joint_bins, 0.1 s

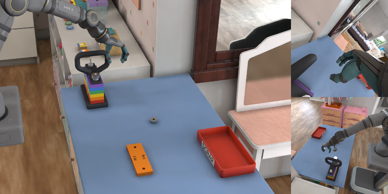R joints -33 30 -9 92 -25 27 46, 565 202 205, 0 0 -100, 100 -1 0, 36, tips 13 15 105, 20 64 105, 6 63 106. Torso joints 554. Base. Camera 202 -1485 1081, 24 82 -52, 96 -27 2

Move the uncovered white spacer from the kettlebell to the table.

119 124 128 125 126 138 134 115 128 128 128 128 128 128 128 128 128 128 128 128 128
